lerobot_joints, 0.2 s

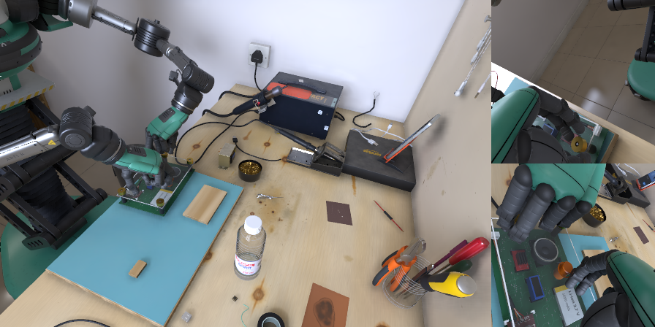R joints 49 24 -43 94 49 -71 -8, 548 -29 61, 1 -1 -100, 63 78 0, 47, tips 14 16 124, 24 78 125, 6 78 125, -10 41 65, -22 40 58. L joints 70 33 -65 77 102 -85 -83, 501 93 62, 1 -2 -100, 48 88 -1, 21, tips 17 -29 125, 24 -65 126, 6 -65 125, -10 -41 60, -22 -40 54. Torso joints 218. Base. Camera 926 -399 558, -27 72 -64, 91 41 7
{"right_j1.pos": 49.0, "right_j2.pos": 24.3, "right_j3.pos": -43.5, "right_j4.pos": 94.2, "right_j5.pos": 49.2, "right_j6.pos": -70.9, "right_j7.pos": -8.1, "right_grip.pos": 49, "right_thumb_x.pos": 14.4, "right_thumb_y.pos": 15.8, "right_thumb_z.pos": 124.4, "right_index_x.pos": 24.1, "right_index_y.pos": 77.8, "right_index_z.pos": 125.0, "right_middle_x.pos": 6.3, "right_middle_y.pos": 78.3, "right_middle_z.pos": 125.0, "right_ring_x.pos": -9.6, "right_ring_y.pos": 40.8, "right_ring_z.pos": 64.7, "right_little_x.pos": -21.7, "right_little_y.pos": 39.8, "right_little_z.pos": 57.9, "left_j1.pos": 69.8, "left_j2.pos": 33.4, "left_j3.pos": -65.0, "left_j4.pos": 76.6, "left_j5.pos": 101.9, "left_j6.pos": -85.0, "left_j7.pos": -82.5, "left_grip.pos": 22, "left_thumb_x.pos": 16.8, "left_thumb_y.pos": -28.9, "left_thumb_z.pos": 124.8, "left_index_x.pos": 24.2, "left_index_y.pos": -64.8, "left_index_z.pos": 125.8, "left_middle_x.pos": 6.5, "left_middle_y.pos": -64.9, "left_middle_z.pos": 125.2, "left_ring_x.pos": -10.3, "left_ring_y.pos": -40.7, "left_ring_z.pos": 60.1, "left_little_x.pos": -21.7, "left_little_y.pos": -39.8, "left_little_z.pos": 53.8, "t1.pos": 217.9, "forward.pos": 0.0, "left.pos": 0.0, "turn_left.pos": 0.0}

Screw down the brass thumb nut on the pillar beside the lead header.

{"right_j1.pos": 48.3, "right_j2.pos": 24.4, "right_j3.pos": -43.7, "right_j4.pos": 93.8, "right_j5.pos": 49.0, "right_j6.pos": -70.0, "right_j7.pos": -8.5, "right_grip.pos": 50, "right_thumb_x.pos": 14.7, "right_thumb_y.pos": 15.2, "right_thumb_z.pos": 124.7, "right_index_x.pos": 24.0, "right_index_y.pos": 78.6, "right_index_z.pos": 125.2, "right_middle_x.pos": 6.3, "right_middle_y.pos": 77.8, "right_middle_z.pos": 125.0, "right_ring_x.pos": -9.6, "right_ring_y.pos": 40.8, "right_ring_z.pos": 64.8, "right_little_x.pos": -21.3, "right_little_y.pos": 39.8, "right_little_z.pos": 57.1, "left_j1.pos": 69.2, "left_j2.pos": 34.5, "left_j3.pos": -64.8, "left_j4.pos": 78.3, "left_j5.pos": 101.1, "left_j6.pos": -82.8, "left_j7.pos": -78.6, "left_grip.pos": 22, "left_thumb_x.pos": 16.2, "left_thumb_y.pos": -28.5, "left_thumb_z.pos": 124.9, "left_index_x.pos": 24.2, "left_index_y.pos": -65.4, "left_index_z.pos": 125.8, "left_middle_x.pos": 6.7, "left_middle_y.pos": -64.5, "left_middle_z.pos": 125.4, "left_ring_x.pos": -10.3, "left_ring_y.pos": -40.8, "left_ring_z.pos": 62.2, "left_little_x.pos": -21.0, "left_little_y.pos": -39.3, "left_little_z.pos": 58.5, "t1.pos": 217.5, "forward.pos": 0.1, "left.pos": 0.0, "turn_left.pos": 0.0}
